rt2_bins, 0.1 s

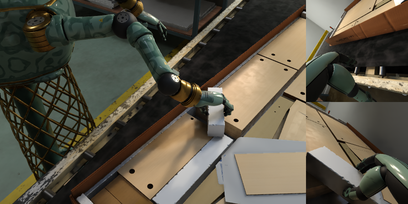R 532 -391 105, 32 16 -93, 92 -30 26, 42, tips 14 12 104, 18 66 106, 3 66 105. L 409 -35 154, 0 0 -100, -100 0 0, 81, tips 13 10 103, 18 -89 104, 3 -89 105. Camera 239 -940 688, 14 73 -67, 98 -20 -1

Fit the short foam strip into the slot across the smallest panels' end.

0 128 128 128 128 128 128 171 128 127 128 128 129 128 128 128 128 128 128 128 128 128 128 0 128 128 128 128 128 128 128 128 128
